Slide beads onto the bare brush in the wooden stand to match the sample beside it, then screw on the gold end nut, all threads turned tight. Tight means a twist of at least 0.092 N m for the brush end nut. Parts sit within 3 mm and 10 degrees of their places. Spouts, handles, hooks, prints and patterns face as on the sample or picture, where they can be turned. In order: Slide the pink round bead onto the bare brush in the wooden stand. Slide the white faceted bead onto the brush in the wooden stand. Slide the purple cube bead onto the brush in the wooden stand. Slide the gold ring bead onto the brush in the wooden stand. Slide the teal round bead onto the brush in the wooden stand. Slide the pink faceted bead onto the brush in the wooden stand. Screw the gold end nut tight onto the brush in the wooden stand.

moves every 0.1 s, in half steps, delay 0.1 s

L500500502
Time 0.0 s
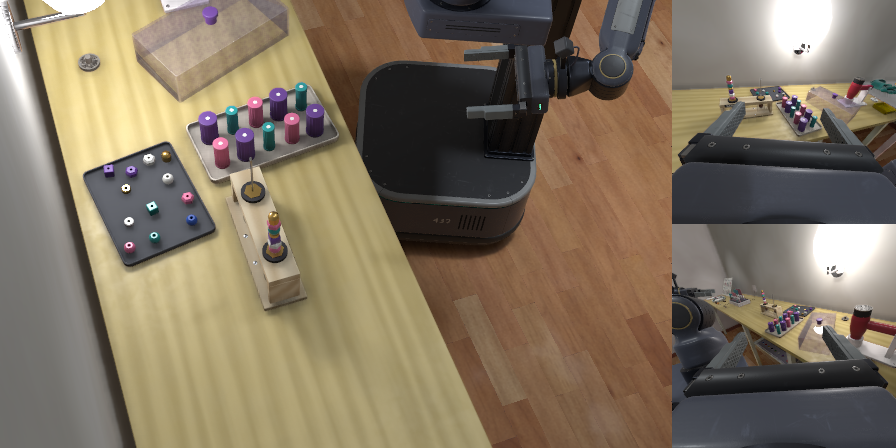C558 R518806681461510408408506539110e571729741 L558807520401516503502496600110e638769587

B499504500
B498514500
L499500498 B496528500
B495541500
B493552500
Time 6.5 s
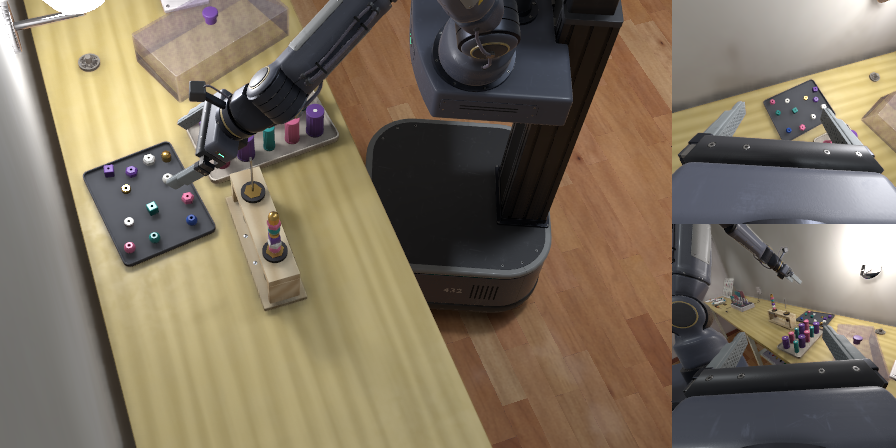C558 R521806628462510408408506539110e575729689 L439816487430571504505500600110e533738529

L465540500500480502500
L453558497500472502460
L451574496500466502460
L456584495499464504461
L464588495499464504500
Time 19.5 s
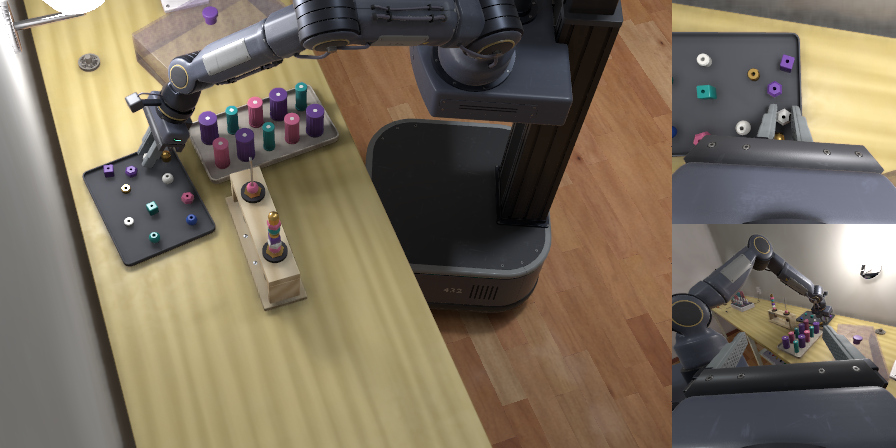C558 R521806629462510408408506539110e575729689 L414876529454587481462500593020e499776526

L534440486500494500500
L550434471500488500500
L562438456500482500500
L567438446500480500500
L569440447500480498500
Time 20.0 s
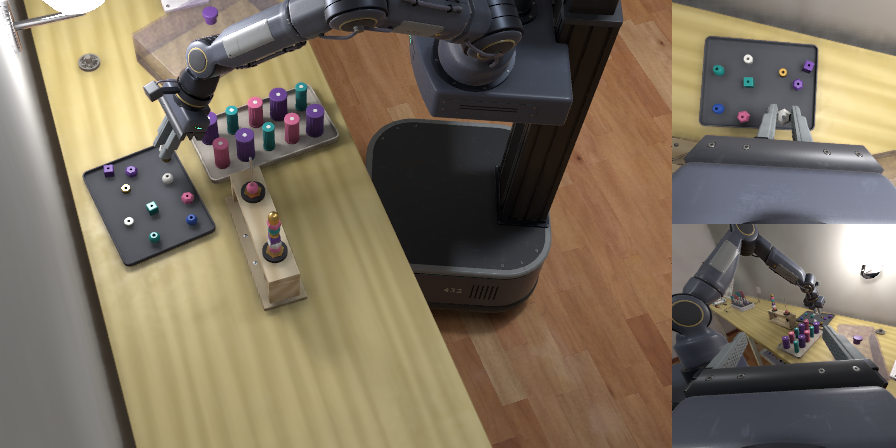C558 R521806629462510408408506539110e575729689 L426861522455586477453500588020e509761523

L571438445500480498500
L571438447500480500500
L569438447500480500500
L569438447500480500500
L569438447500482498500
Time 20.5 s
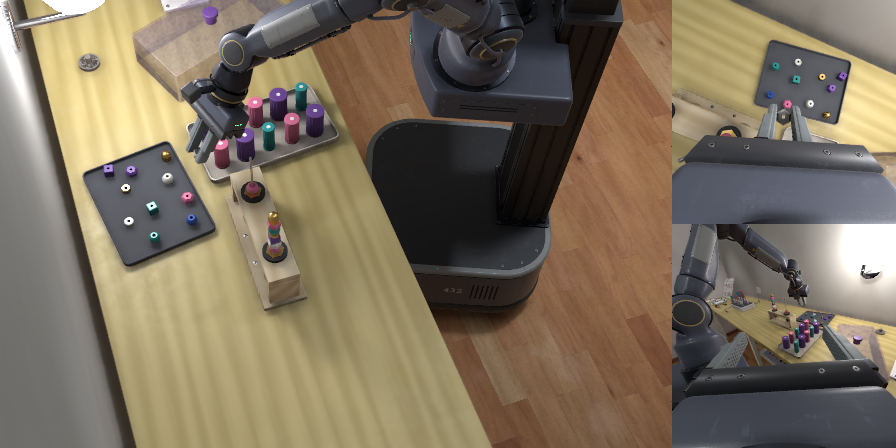C558 R521806629462510408408506539110e575729689 L444844507461586469437499578020e527746520

L566440448499482498500
L561444453498482500500
L553452460500484500500
L541462469500488500500
L530474479500492500500
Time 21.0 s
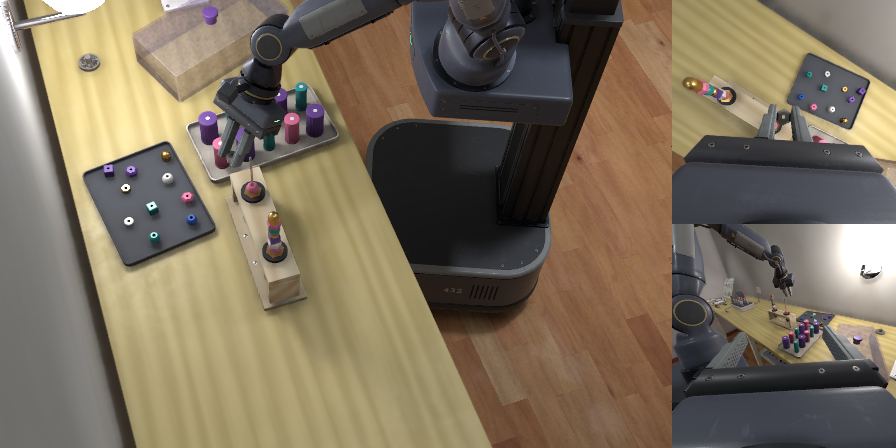C558 R521806629462510408408506539110e575729689 L460830495466587463426500567020e545737520

L517486490500496500500
L507492496
hold
hold
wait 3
L510500509
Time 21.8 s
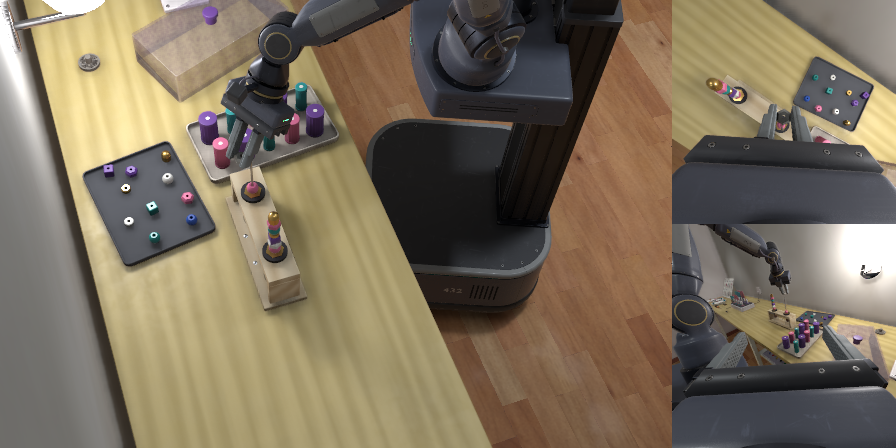C558 R521806629462510408408506539110e575729689 L463827492467587462424500565020e549735521

L517500516
L516500518
L515504516
L512506511
L507508506
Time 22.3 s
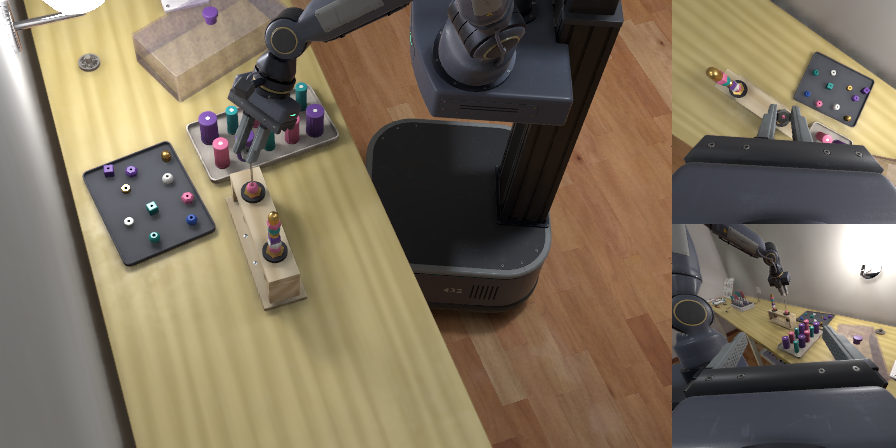C558 R521806629462510408408506539110e575729689 L466828496467587462424500565020e551734522

L503508503
L502512500
L502514500
L502518500
L502528500
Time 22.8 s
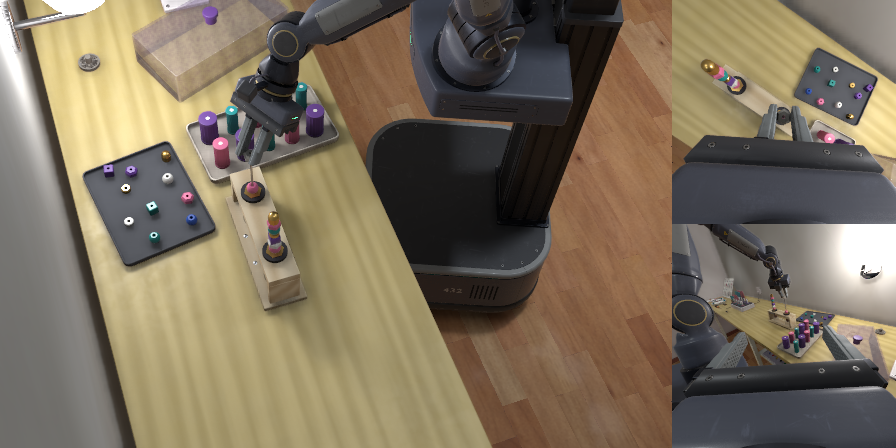C558 R521806629462510408408506539110e575729689 L467831496467587462424500565020e549735522

L502540500
L502552500
L502556500
L502556500
L502546500
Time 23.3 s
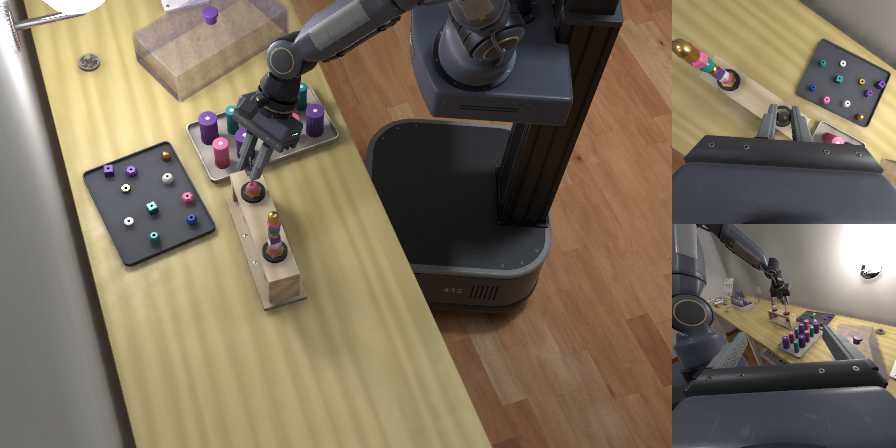C558 R521806629462510408408506539110e575729689 L467843496468587462424500565020e542738520

L504530501
L501514502500500500510
L502504500500500500508
hold
hold
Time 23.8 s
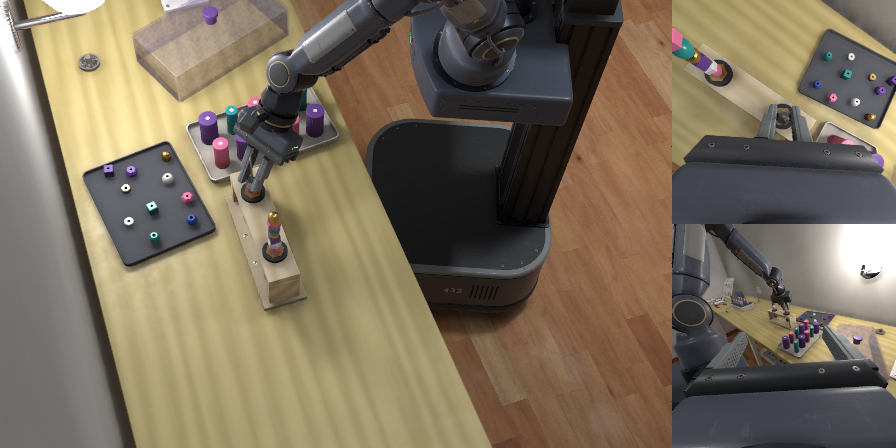C558 R521806629462510408408506539110e575729689 L467851496467587462424500565020e537741519

hold
hold
hold
hold
L510492511
L519486521
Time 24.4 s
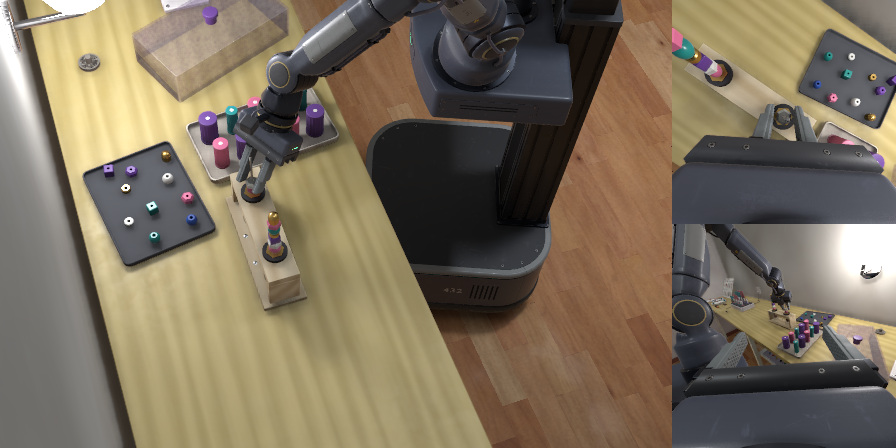C558 R521806629462510408408506539110e575729689 L467851496467587462424500565028e537741519

L524480535
L518482544498504501500
L488494540497512505500
L455508534496518507500
L423522530496522509500
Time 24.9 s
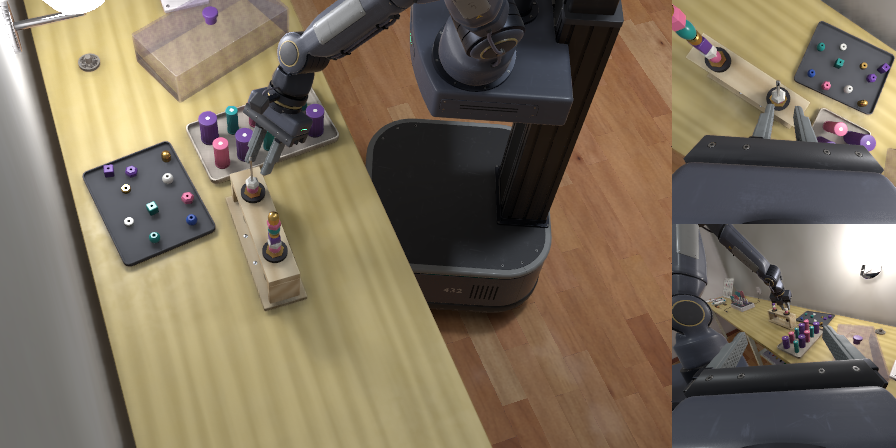C558 R521806629462510408408506539110e575729689 L469848505464586462427500568028e540738522

L403530528493526511500
L396532528493530513500e430548493
L394532528492530515500e434552492
L394532528492530515500e435556494
L394530530495530513500e437560495
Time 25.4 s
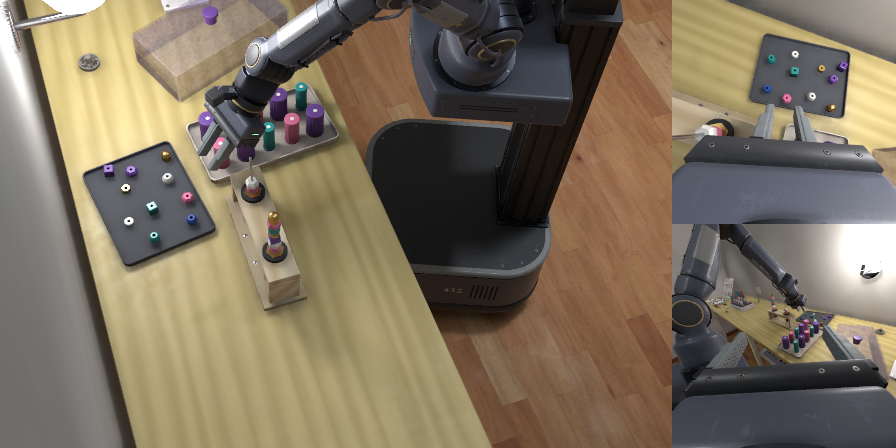C558 R521806629461510408408506539110e575729689 L447855512450580467444498582028e523749521

L396530530495530513500
L396530528492530515500
L401528525493528513500
L414524524495524511500
L436518519496518509500
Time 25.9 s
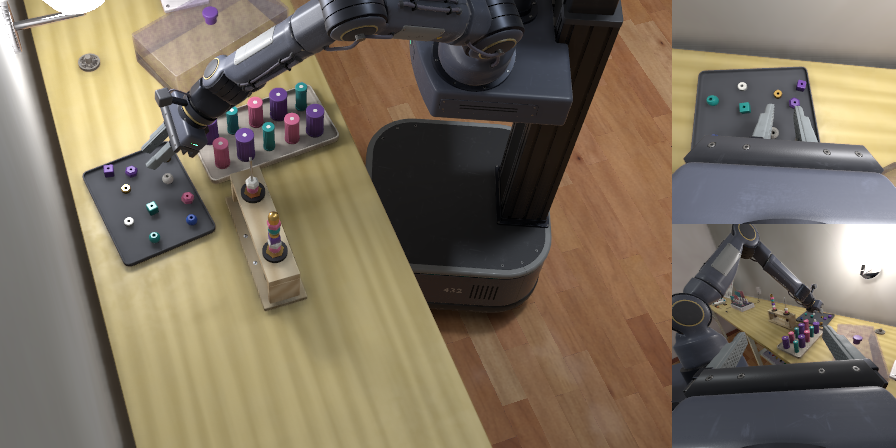C558 R521806629461510408408506539110e575729689 L416865520433571480470499596028e507765521

L456512512496514507500
L476502504
L489500502499504504500
L498498501500502502500
hold
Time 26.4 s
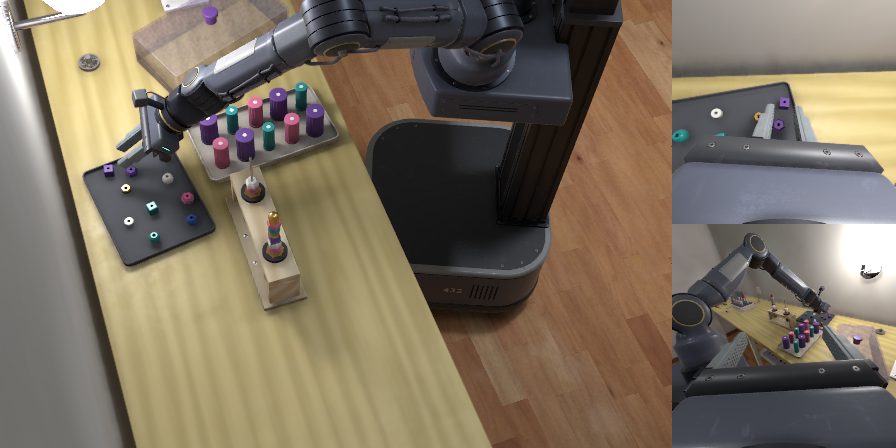C558 R521806629462510408408506539110e575729689 L405868523427567486481500598028e503774521

hold
hold
hold
L492506498
L482516498
L472526497
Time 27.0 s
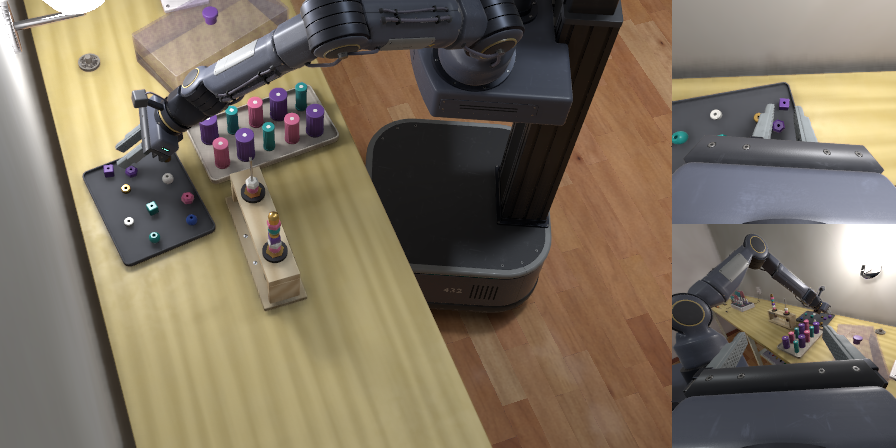C558 R521806629462510408408506539110e575729689 L404868523427567486481500598028e502774521

L467528494
L472522495
L482516498
L492506500
hold
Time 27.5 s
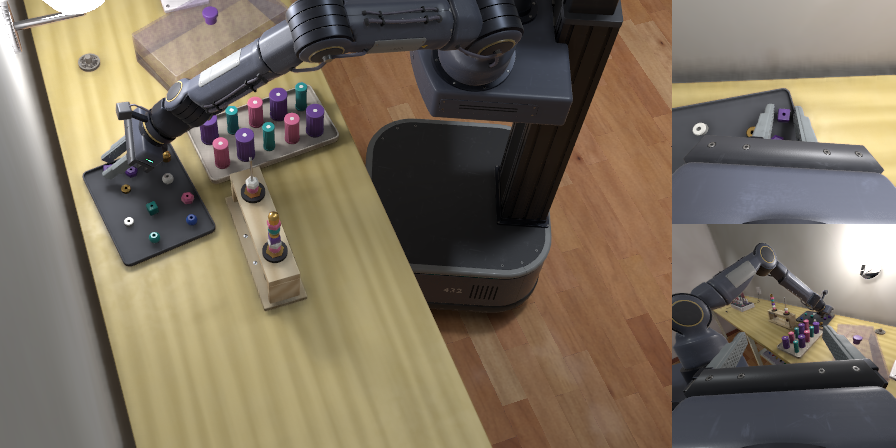C558 R521806629461510408408506539110e575729689 L396875522427567486481500598028e496782526

hold
L504498499500500500486
hold
hold
hold
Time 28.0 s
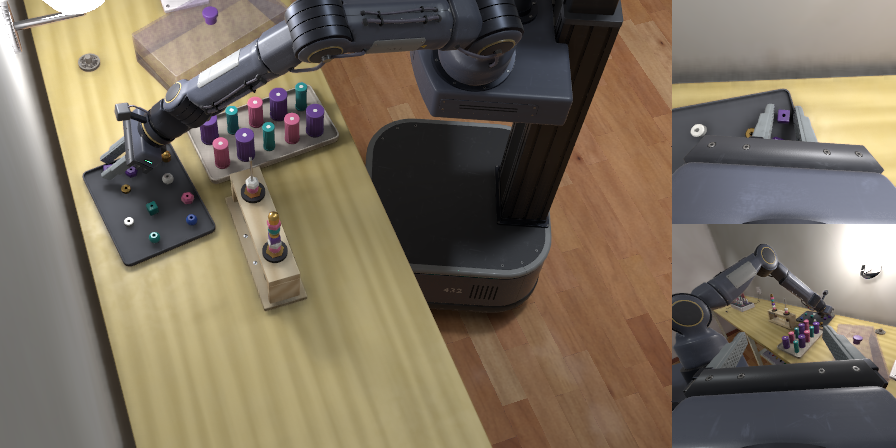C558 R521806629462510408408506539110e575729689 L396875522427567486481500598028e496783526

hold
hold
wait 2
L506488501
L512474501
L525454500
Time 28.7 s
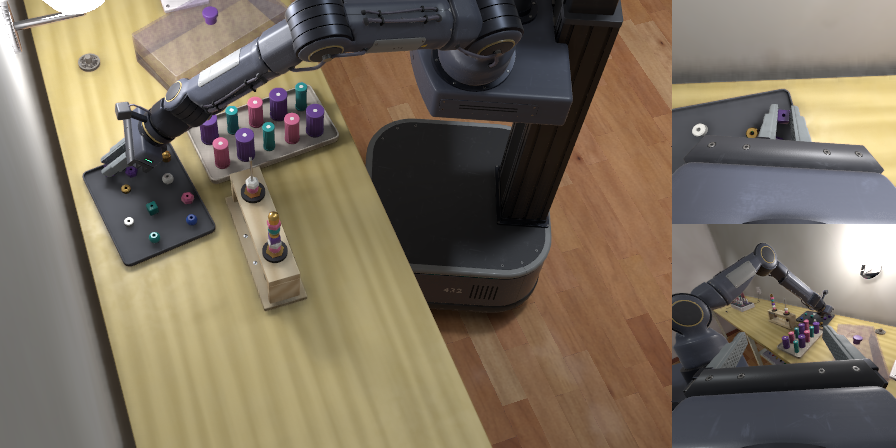C558 R521806629462510408408506539110e575729689 L397874522427567486481500598017e496782526

L540440495
L555430485500496500500
L565430477
L568430474500496500500
L571430472500494500500
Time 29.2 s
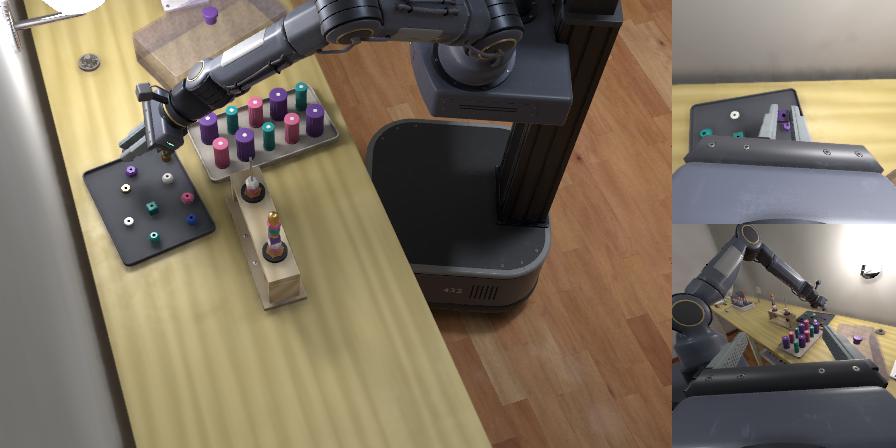C558 R521806629462510408408506539110e575729689 L409857518427567484479500598017e507766521

L575428471502494500500
L575432471500494500500
L578436468500494500500
L580442466500494498500
L585448465500496498500
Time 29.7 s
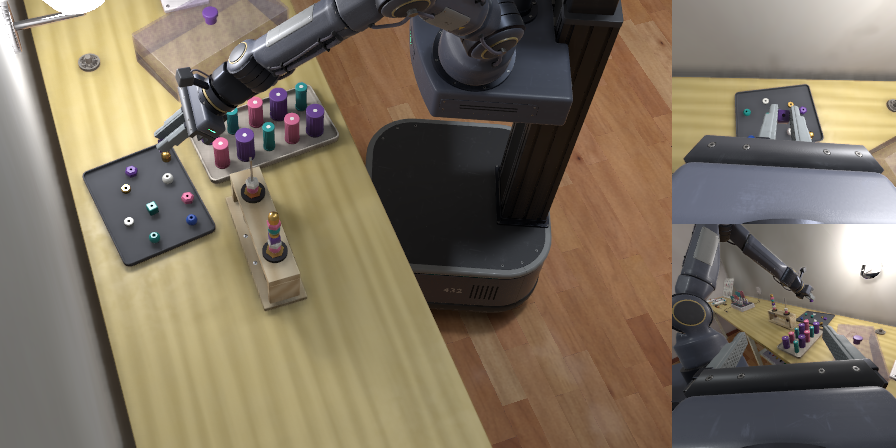C558 R521806629462510408408506539110e575729689 L429839510428566481474500597017e526748518

L586454468500496500500
L589460464500494500500
L587466464500494500500
L584470467
L573476473500496500500
